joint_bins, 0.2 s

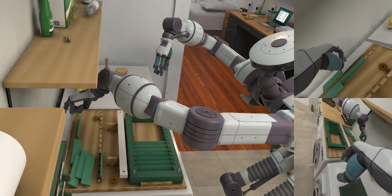R joints 98 88 -36 118 115 -79 -20, 557 -398 196, 0 0 -100, 59 81 0, 56, tips 21 19 153, 34 96 154, 9 96 155. L joints 137 17 -97 71 67 -58 47, 986 -66 100, 13 2 -99, -95 27 -12, 0, tips 45 -96 117, 40 -136 150, 7 -50 80. Torso joints 271. Base. Camera 873 1059 825, -14 -87 -48, -99 12 7

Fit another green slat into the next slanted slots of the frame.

128 128 128 128 128 128 128 121 128 128 128 128 128 128 128 128 128 129 120 129 120 125 113 153 0 128 128 128 128 128 128 128 128 128 128 128 128 128
